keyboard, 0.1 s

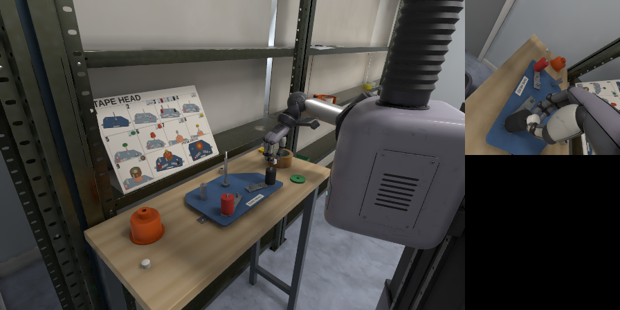R 146 358 763, 0 100 0, -83 1 -55, 11, tips 13 26 105, 20 50 105, 5 49 106, -8 36 48. Base. Camera 1370, 1 41 91, 100 -2 0

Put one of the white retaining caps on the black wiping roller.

> s1 x11
